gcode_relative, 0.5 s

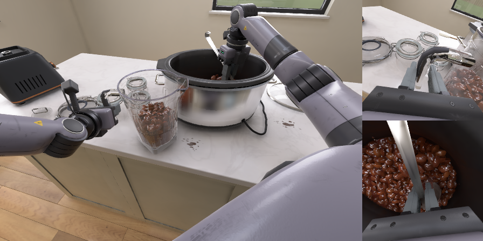R 543 -487 141, 5 0 -100, -16 -99 -1, 15. L 588 -52 130, 79 -48 -38, -49 -87 8, 29. Camera 131 -42 439, 65 -37 -67, -50 -87 0

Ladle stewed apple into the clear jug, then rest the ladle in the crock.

T1 G91 G1 X28.4 Y-4.6 Z-2.2 A-0.6 B-3.9 C-0.2 S0.0
T2 G91 G1 X0.0 Y0.0 Z0.0 A0.0 B0.0 C0.0 S0.1
